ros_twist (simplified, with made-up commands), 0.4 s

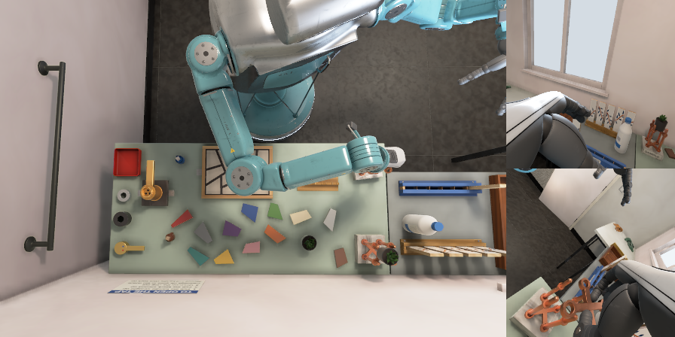R 510 108 197, 10 -3 -99, 25 97 0, 9, tips 18 30 107, 18 62 108, 6 45 63. L 440 375 307, 38 -69 -62, -91 -41 -11, 96, tips 15 12 123, 21 -106 124, 4 -106 125. Base. Camera 496 -254 1111, -10 3 -99, 35 94 -1

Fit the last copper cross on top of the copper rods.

right_twist: {linear: {x: -0.004, y: 0.057, z: -0.063}, angular: {x: 0.01, y: 0.00, z: 0.08}}
right_gripper: {position: 0.000}
right_thumb: {thumb_x: 0.000, thumb_y: 0.000, thumb_z: 0.000}
right_index: {index_x: 0.000, index_y: 0.000, index_z: 0.000}
right_middle: {middle_x: 0.000, middle_y: 0.000, middle_z: 0.000}
left_twist: {linear: {x: 0.000, y: 0.000, z: 0.000}, angular: {x: 0.00, y: 0.00, z: 0.00}}
left_gripper: {position: 0.096}
left_thumb: {thumb_x: 0.000, thumb_y: 0.000, thumb_z: 0.000}
left_index: {index_x: 0.000, index_y: 0.000, index_z: 0.000}
left_middle: {middle_x: 0.000, middle_y: 0.000, middle_z: 0.000}
cmd_vel: {linear: {x: 0.000, y: 0.000}, angular: {z: 0.000}}
